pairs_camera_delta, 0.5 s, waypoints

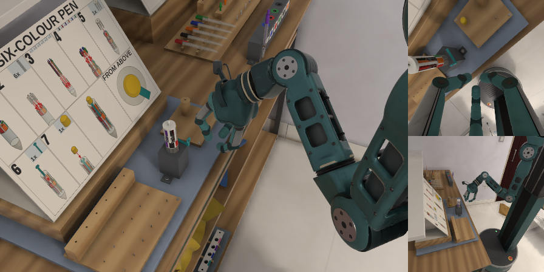R 30 3 885, -25 58 77, 96 26 11, 20, tips 0 -18 153, 16 9 152, -16 9 152. Base. Camera 760, 0 -69 -73

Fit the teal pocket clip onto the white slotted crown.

position x=-14 y=+13 z=-7 rotation rx=+11.8 ry=-16.8 rz=+26.6 grip=+1 thumb thumb_x=+0 thumb_y=+0 thumb_z=+0 index index_x=+0 index_y=+0 index_z=+0 middle middle_x=+0 middle_y=+0 middle_z=+0 | base forward=+0 left=+0 turn_left=+0.0
